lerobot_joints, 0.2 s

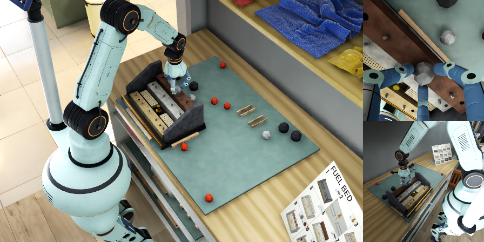R joints -17 25 111 0 38 93, 435 144 126, 1 3 -100, 25 -97 -3, 36, tips 0 -25 147, 23 13 147, -23 12 146. Torso joints 309. Base. Camera -273 -1142 1436, 34 61 -72, 85 -53 -5
{"j1.pos": -17.3, "j2.pos": 24.9, "j3.pos": 111.2, "j4.pos": 0.0, "j5.pos": 37.9, "j6.pos": 92.5, "grip.pos": 25, "thumb_x.pos": 0.0, "thumb_y.pos": -25.5, "thumb_z.pos": 146.5, "index_x.pos": 22.5, "index_y.pos": 12.8, "index_z.pos": 146.6, "middle_x.pos": -22.8, "middle_y.pos": 12.2, "middle_z.pos": 146.5, "t1.pos": 308.9, "forward.pos": 0.0, "left.pos": 0.0, "turn_left.pos": 0.0}

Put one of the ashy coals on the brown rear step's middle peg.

{"j1.pos": -15.8, "j2.pos": 24.4, "j3.pos": 107.8, "j4.pos": 0.2, "j5.pos": 42.0, "j6.pos": 90.9, "grip.pos": 37, "thumb_x.pos": 0.0, "thumb_y.pos": -34.2, "thumb_z.pos": 146.6, "index_x.pos": 29.5, "index_y.pos": 16.8, "index_z.pos": 146.6, "middle_x.pos": -30.2, "middle_y.pos": 16.8, "middle_z.pos": 146.6, "t1.pos": 308.9, "forward.pos": 0.1, "left.pos": 0.0, "turn_left.pos": 0.0}
